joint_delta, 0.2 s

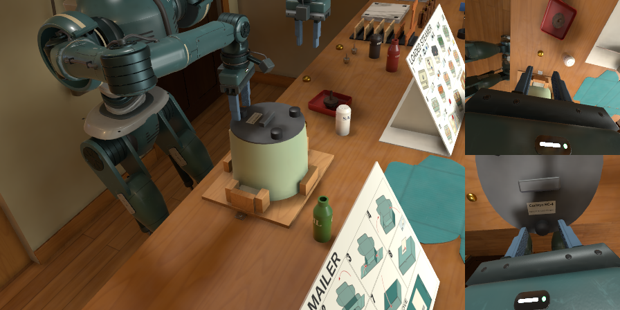R joints 102 23 -98 111 -80 83 78, 373 -32 195, 0 0 -100, 15 -99 0, 60. L joints 113 58 -103 108 -76 93 -41, 427 267 255, 0 1 -100, 100 -1 0, 38. Torso joints 393. Base. Camera 882 -836 761, -45 66 -60, 86 50 -10

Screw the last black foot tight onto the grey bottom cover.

R522528522514529525468500 L500499500500500500501500
